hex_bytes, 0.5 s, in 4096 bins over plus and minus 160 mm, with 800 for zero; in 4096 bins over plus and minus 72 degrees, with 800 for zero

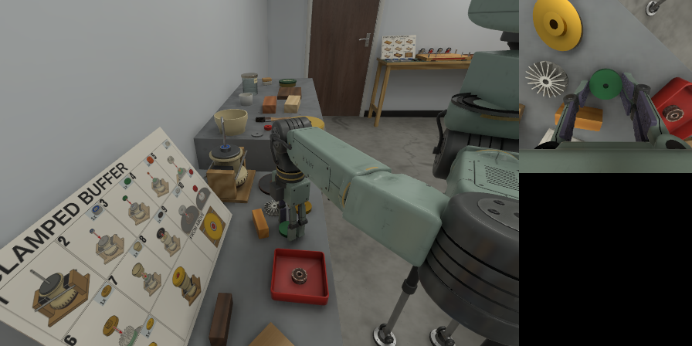R 59 448 474, 0 100 0, 45 0 -89, 52. Camera 470, -2 52 85, 100 4 0

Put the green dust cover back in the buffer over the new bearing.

7AB691473800800800A54
